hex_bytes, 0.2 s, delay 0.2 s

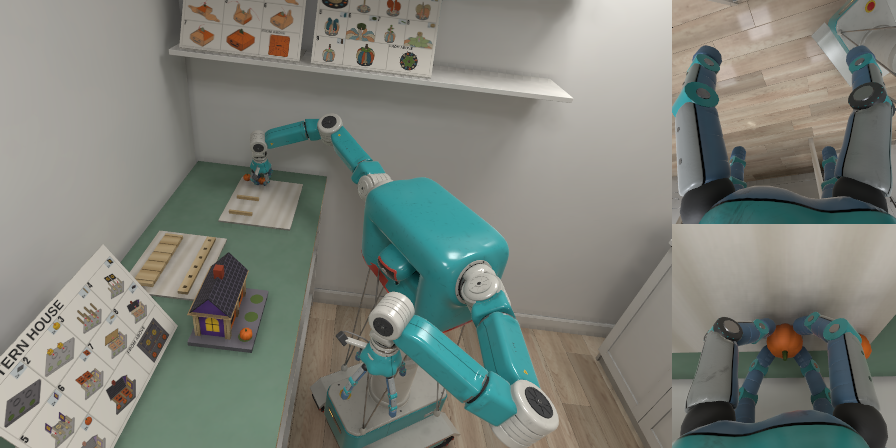R -229 909 1568, 2 96 28, -64 -20 74, 28, tips 0 -20 122, 21 0 123, 0 21 123, -20 0 123. L 162 796 542, 0 100 0, -44 0 90, 126, tips 0 73 123, 73 0 123, 0 -73 123, -73 0 123. Base. Camera 934, 6 58 82, 100 -10 0

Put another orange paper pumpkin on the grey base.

8CD6B16CE7FE83D709E5E8007ED80C81F80081080081D8127E8800811800800800800800800000800800800800800800800800800800800800800800800
